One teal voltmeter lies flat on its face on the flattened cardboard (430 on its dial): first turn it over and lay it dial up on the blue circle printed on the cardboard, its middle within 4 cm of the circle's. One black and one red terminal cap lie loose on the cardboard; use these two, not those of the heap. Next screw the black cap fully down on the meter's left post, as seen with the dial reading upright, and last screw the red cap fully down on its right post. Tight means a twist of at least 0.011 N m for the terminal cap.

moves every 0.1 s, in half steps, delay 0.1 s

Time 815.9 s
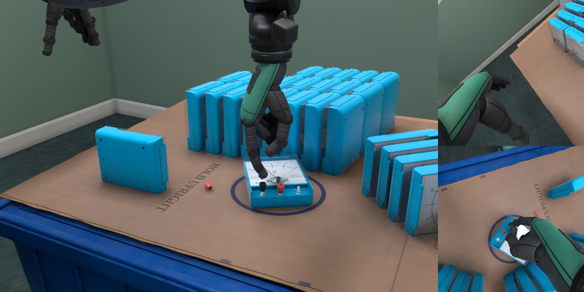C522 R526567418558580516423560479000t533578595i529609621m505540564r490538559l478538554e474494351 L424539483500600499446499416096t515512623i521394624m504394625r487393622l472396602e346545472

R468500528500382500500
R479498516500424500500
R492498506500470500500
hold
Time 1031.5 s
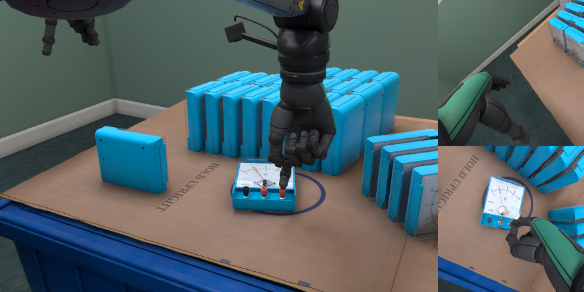C522 R517570397463581456551558563000t533578594i530611621m506540564r490537559l478537554e473495340 L424538482500600499446499416096t515512623i521394624m504394625r487393622l472396602e346544472

R468510514494590503500i500503498
R472510518494590503500e496490493
R475510520496590504500
R478510523496592504500
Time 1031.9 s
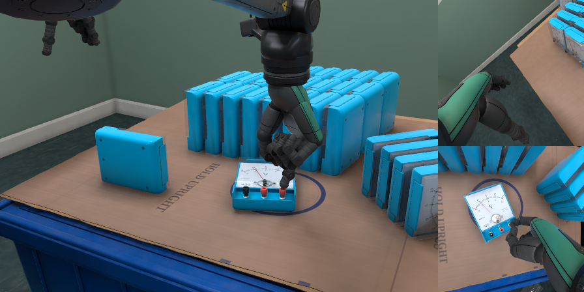C522 R511570402443581487578559521000t533578594i529611620m506540564r490537559l478537554e472494336 L424538483500600499446499416096t515512623i521394624m504394625r487393622l472396602e346544472

R482510527496592504500
R488510530496590504500i500502499
R494510530497590506500
R498510531499590504500
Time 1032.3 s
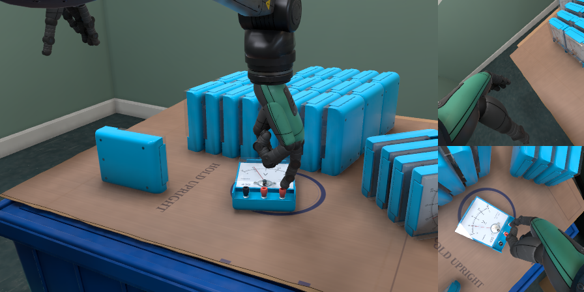C522 R509570410446581524575559470000t533578594i529612620m506540564r490537559l478537554e471491337 L424538482500600499446499416096t515512623i521394624m504394625r487393622l472396602e346544472

R502510530499590504500i500501500
R508510530500590506500
R513510527500592506500i499501500e501478540
R519508524502592504500i498500501e501478542
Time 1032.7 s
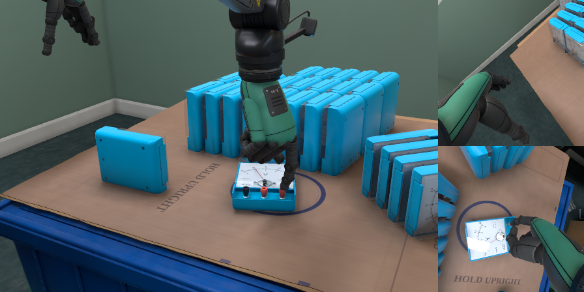C522 R512571417470580551543559432000t533578594i530613620m506540564r490537559l478537554e471487343 L424538482500600499446499416096t515512623i521394624m504394625r487393622l472396602e346544472

R522508521502590504500i498499501
R526508516502590504500i497498501
R526510513502586504500i497497501
R517508508503556503500
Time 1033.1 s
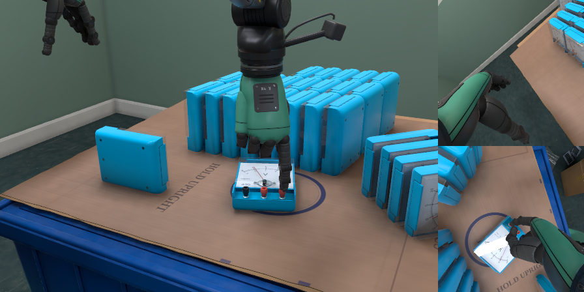C522 R519571421505581559495559420000t533578594i530612621m506540564r490537559l478537554e471483352 L424538482500600499446499416096t515512623i521394624m504394625r487393622l472396602e346544472

R504508504503524503500i496498501
hold
Ri496498501
hold
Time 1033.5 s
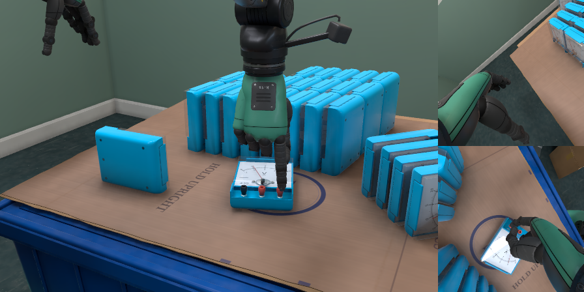C522 R520571421511581558487559420000t533578594i529610621m506540564r490537559l478537554e471483353 L424538482500600499446499416096t515512623i521394624m504394625r487393622l472396602e346544472

hold
R500506500
hold
R500502500
R500498500
R500492500
